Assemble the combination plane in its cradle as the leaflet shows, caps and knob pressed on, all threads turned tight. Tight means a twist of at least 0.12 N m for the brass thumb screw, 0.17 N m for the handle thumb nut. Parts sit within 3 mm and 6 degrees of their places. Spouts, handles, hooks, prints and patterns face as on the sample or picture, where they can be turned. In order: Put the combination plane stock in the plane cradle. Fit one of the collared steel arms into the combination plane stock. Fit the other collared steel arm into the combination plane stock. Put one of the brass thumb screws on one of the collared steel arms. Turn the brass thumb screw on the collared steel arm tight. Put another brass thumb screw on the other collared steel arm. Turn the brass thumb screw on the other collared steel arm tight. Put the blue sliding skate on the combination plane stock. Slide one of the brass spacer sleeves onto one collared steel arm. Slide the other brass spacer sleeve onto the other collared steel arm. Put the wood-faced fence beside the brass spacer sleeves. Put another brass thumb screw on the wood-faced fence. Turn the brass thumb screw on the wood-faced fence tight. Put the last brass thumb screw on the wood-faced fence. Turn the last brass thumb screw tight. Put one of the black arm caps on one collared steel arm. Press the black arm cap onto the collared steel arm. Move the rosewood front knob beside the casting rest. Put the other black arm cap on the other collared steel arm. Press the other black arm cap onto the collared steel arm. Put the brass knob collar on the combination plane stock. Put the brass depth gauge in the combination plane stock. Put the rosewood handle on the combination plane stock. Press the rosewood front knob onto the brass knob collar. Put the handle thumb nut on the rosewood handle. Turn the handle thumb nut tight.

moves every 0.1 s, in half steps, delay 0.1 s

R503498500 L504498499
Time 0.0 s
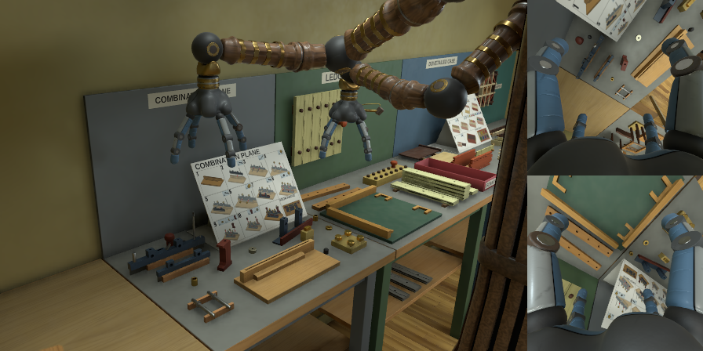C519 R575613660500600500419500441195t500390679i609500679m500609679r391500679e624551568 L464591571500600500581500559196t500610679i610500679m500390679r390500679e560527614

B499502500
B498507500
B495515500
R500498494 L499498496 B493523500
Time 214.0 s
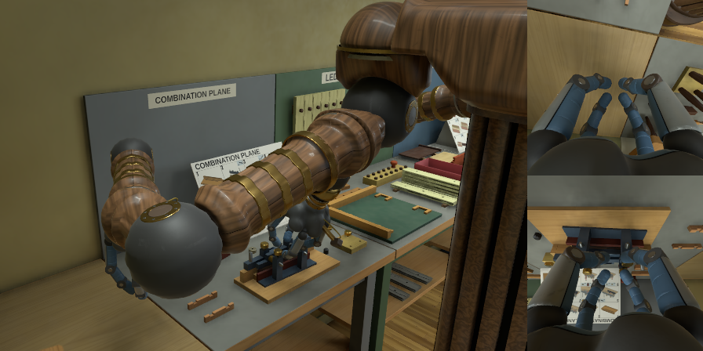C519 R520647542465587536407464496034t500473678i527500679m500527679r473500679e589573610 L439634469500600500599500514025t500522679i523500679m500477679r478500679e478560372

R454498489
R437500451e437506451
R430498433i505504503e424506436
R430496431i513516507e430508436
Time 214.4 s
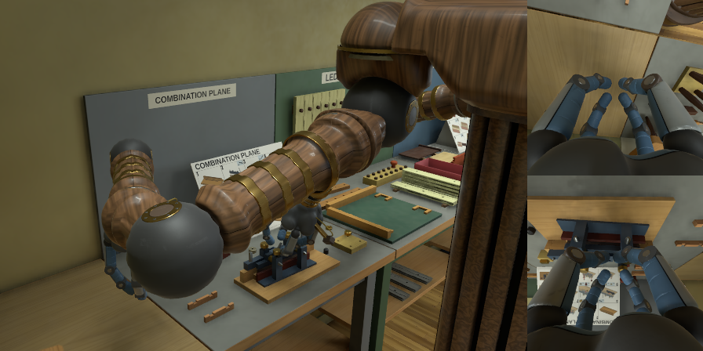C519 R513647542467587536406466496034t500473679i516485672m500527679r473500679e585573607 L438635469500600500599500514025t500522679i523500679m500477679r478500679e478560372

R462500449i515523509e455510454
R505502469t500510496i504506501e486510480
R549500505i500500499e521504519
R573498543t500501500i498498499e551500548
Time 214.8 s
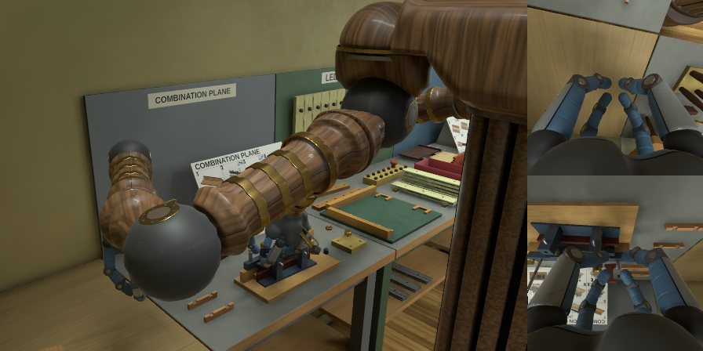C519 R505647530467587537406466496035t500473679i529502680m500527679r473500679e575574597 L438635468500600500599500514025t500522679i523500679m500477679r478500679e478560372

R576498564t500499501e567494561
R561498566e566490556
R524500553e544488536
R483500530e510488512
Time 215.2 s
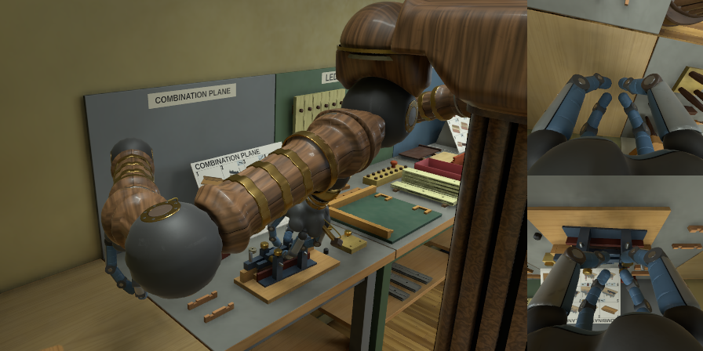C519 R520647542465587536407464496034t500473679i528500679m500527679r473500679e589573610 L439634469500600500599500514025t500522679i523500679m500477679r478500679e478560372

R454500489e468498478
R439498452e437508451
R429496435i505504503e426508437
R427496433i512517507e430508436
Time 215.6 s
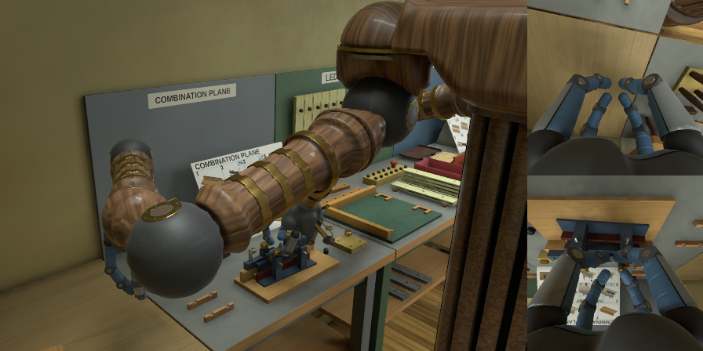C519 R513648542467587536406466496034t500473679i517485673m500527679r473500679e585573607 L438635469500600500599500514025t500522679i523500679m500477679r478500679e478560372

R448500460i514523508e457504458
R475504489t500512496i504506501e487504485
Rt500507497i499500500
Rt500502499
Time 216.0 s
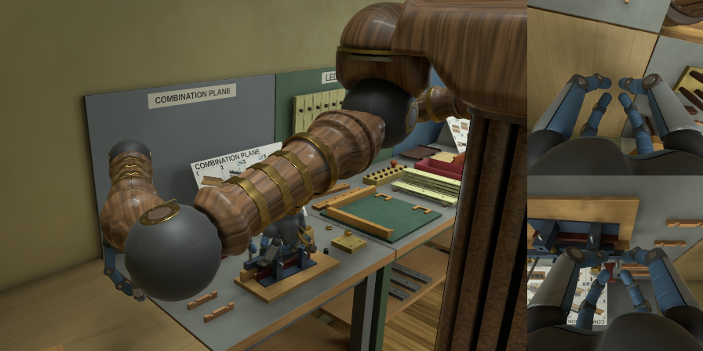C519 R502648533467587537406466496035t500472679i529502679m500527679r473500679e575573598 L438635468500600500599500514025t500522679i523500679m500477679r478500679e477560372

Rt500499500
Rt500498501
R503498495i500499500
hold
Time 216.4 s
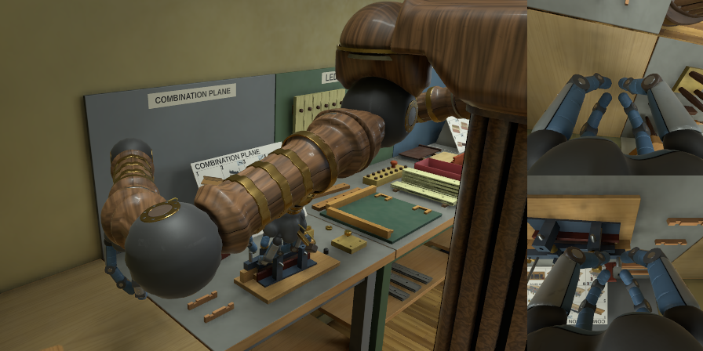C519 R503647533466587536406465496034t500473678i527501679m500527679r473500679e575574599 L438634469500600500599500514025t500522679i523500679m500477679r478500679e478560372

hold
hold
hold
R518498484
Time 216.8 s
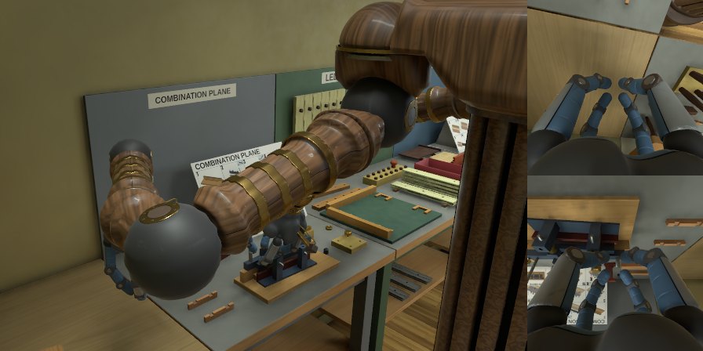C519 R503647533466587536406465496034t500473679i527500679m500527679r473500679e575574598 L438635469500600500599500514025t500522679i523500679m500477679r478500679e478560372

R533498477
R554498504e519504516
R569498541e547494546
R571500565e565490561
